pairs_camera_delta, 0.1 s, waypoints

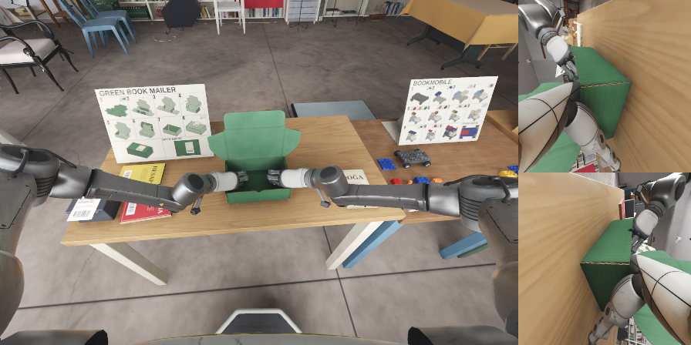R 108 22 837, -4 -11 99, -100 3 -4, 104, tips 9 -10 133, 25 113 135, 7 112 136, -12 113 131. L -123 26 823, -13 -16 98, -99 3 -13, 102, tips 9 10 133, 25 -105 137, 6 -112 136, -11 -113 132. Base. Head 0 50. Camera 679, 0 -64 -77

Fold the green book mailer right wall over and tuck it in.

R: position x=+0 y=-17 z=-43 rotation rx=-4.1 ry=-1.9 rz=-1.2 thumb thumb_x=+0 thumb_y=+1 thumb_z=+0 index index_x=+0 index_y=+0 index_z=+0 middle middle_x=+0 middle_y=+0 middle_z=+0 ring ring_x=+0 ring_y=+0 ring_z=+0 | L: position x=-2 y=-11 z=-43 rotation rx=-3.7 ry=+1.9 rz=-0.9 grip=-1 thumb thumb_x=+0 thumb_y=+0 thumb_z=+0 index index_x=+0 index_y=-3 index_z=-1 middle middle_x=+0 middle_y=+0 middle_z=+0 ring ring_x=+0 ring_y=+1 ring_z=+0 | base forward=+0 left=-1 turn_left=+0.0 | head pan=-0.1 tilt=-0.1
